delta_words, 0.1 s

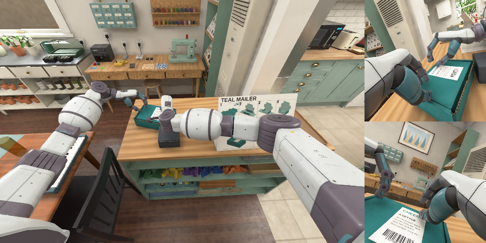R -116 559 687, -19 74 65, 13 -64 76, 15, tips 22 40 154, 33 76 155, 9 75 155. L -263 562 673, 47 88 -5, -76 38 -53, 25, tips 21 -35 153, 30 -81 155, 6 -81 154. Base. Head 6 46. Camera 660, 0 72 70, 100 0 0

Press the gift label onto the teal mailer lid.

R right 1 down 1 near 1 open 1t500500500i500501500 L right 1 down 2 open 1t500500500i500500501 B500500500
